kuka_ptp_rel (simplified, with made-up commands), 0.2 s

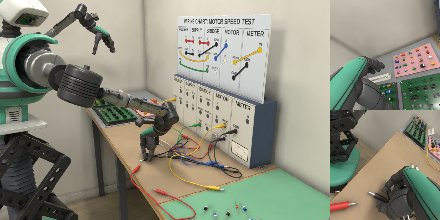R joints 111 99 -129 97 125 -67 -92, 311 -436 15, -10 1 -99, 23 97 -1, 11, tips 15 28 124, 15 65 125, 7 44 75, -10 41 66, -21 39 60. L joints 98 40 -62 108 66 -100 58, 512 113 353, 0 0 -100, -100 0 0, 96, tips 15 12 123, 21 -106 124, 4 -106 125, -13 -107 122, -28 -104 102. Torso joints 254. Base. Camera -320 -1164 510, 67 67 -31, 70 -71 -1

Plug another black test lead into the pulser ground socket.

R: GRIP(0.0)
R: SET_thumb({thumb_x 1.0, thumb_y 12.1, thumb_z -3.0})
R: SET_index({index_x 2.7, index_y -12.9, index_z -3.3})
R: SET_middle({middle_x 0.9, middle_y 0.2, middle_z -2.1})
R: SET_ring({ring_x 0.0, ring_y 0.0, ring_z -2.5})
R: SET_little({little_x -0.3, little_y 0.0, little_z -3.2})
